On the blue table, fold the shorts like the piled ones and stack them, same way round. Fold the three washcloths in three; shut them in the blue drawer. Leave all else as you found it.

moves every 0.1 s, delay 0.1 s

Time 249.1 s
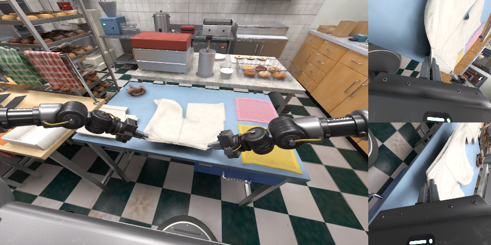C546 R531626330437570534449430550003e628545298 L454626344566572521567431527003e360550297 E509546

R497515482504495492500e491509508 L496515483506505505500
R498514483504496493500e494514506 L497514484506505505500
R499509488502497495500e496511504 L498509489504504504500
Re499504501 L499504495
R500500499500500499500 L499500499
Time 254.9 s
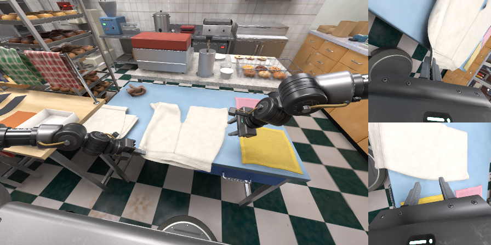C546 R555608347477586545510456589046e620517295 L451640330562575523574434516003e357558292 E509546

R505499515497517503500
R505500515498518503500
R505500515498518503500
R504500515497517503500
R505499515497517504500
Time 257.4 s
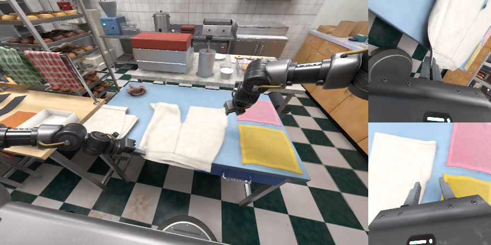C546 R566609376511586549596478516046e602522309 L451640330562575523574434516003e357558292 E509546

R504502506502509503500e494501503
R506502510503515504500
R506502512504517504500
R507503512504518503500
R507503512504518503500
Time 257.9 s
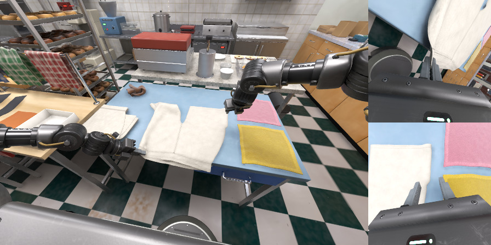C546 R568610380517585550598483496046e598525311 L451640330562575523574434516003e357558292 E509546

R507503511504518504500
R506503511504517504500
R507503511504517504500
R506503511504517504500
R506502512504517504500
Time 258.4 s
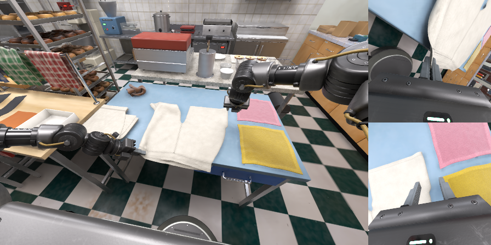C546 R571612386526583549594491466046e592529314 L451640330562575523574434516003e357558292 E509546

R507503512504518504500
R507503512504518503500
R507502511504517503500
R504502509503514503500
hold
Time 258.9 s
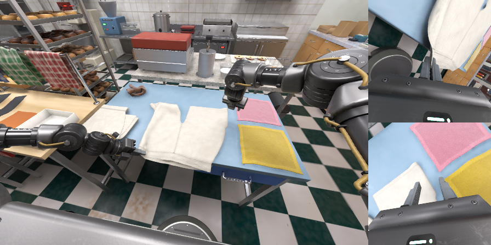C546 R574613391535582545580499440046e585534317 L451640330562575523574434516003e357558292 E509546

hold
R501499500
hold
hold
hold
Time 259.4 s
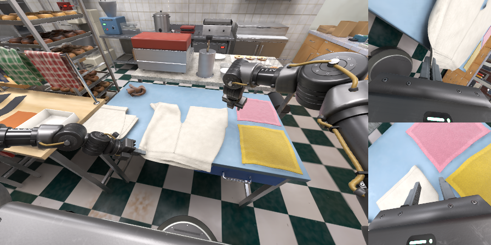C546 R575613392536582545578500437046e584534317 L451640330562575523574434516003e357558292 E509546

L501500500
R499500500 L501500499 B501500502
R498500500 L501500499 B501500504
R496500501 L501500499 B502500505
R495500502500499500500 L502500499500501500500 B502500506
R495500502 L503500498 B502500508
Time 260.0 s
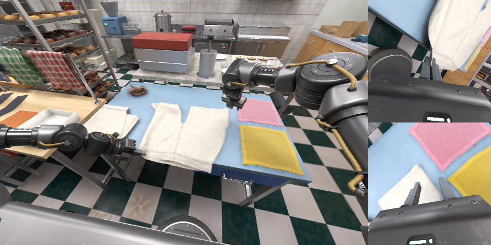C546 R573613393535582545578500437046e583535317 L451640330562575523574434516003e357558293 E509546

R495500502 L504500498500502500500 B503500510
R495499501500499500500 L505500498 B504500511
R495499502 L506500499500502500500 B504500512
R497500502 L508500499500502500500 B504500513
R497500501 L509499498500503500500 B505500514
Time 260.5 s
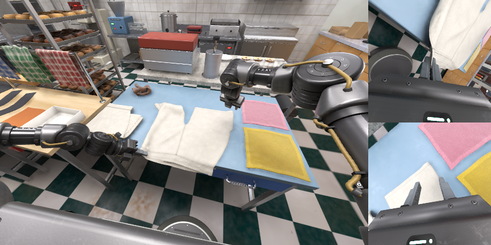C546 R571613393535582545579500438046e582535317 L454640329563575521574434514003e359558295 E509546

R497500501 L510499497500503500500 B505500515
R496500501500499500500 L510500498500503500500 B505500516
R496500501 L511500498500503500500 B506500517
R496500501 L512500498500504500500 B506500519
R497500502 L513500497500504501500 B506500520
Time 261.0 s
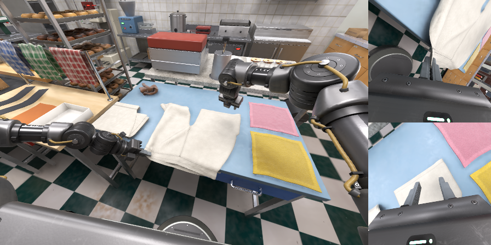C546 R570613394534582545579500439046e580535318 L459640328564575518574434510003e362559299 E509546

R496500501500499500500 L514500497500504500500 B507500521
R497499501 L514500497500504500500 B508500521
R497500501 L515500497500504500500 B508500522
R498500501 L516500497500505500500 B507500523
R497500501 L517499496500505500500e514498516 B508500524
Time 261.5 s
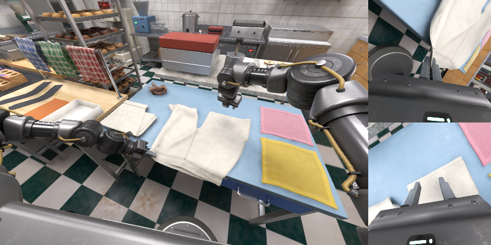C546 R568613395534582546580500440046e579536318 L467640327565575513575434505003e367560305 E509546

L517499496500505500500 B508500524
R498499501500499500500 L517499496500505500500 B508500524
R499500500 L518500495500505500500 B508500525
R499500500 L518500494500505500500 B508500525
R498500500 L518500494500505500500 B509500526
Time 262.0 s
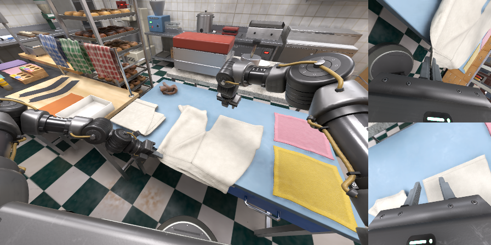C546 R567613395534582546580500441046e578535318 L475640325566575508575434499003e373559313 E509546

L519500495500506500500 B509500526
L519500495500506500500 B509500526
L519500494500506500500 B508500526
L519499492500505500500 B509500526
L519499492500505500500 B509500526
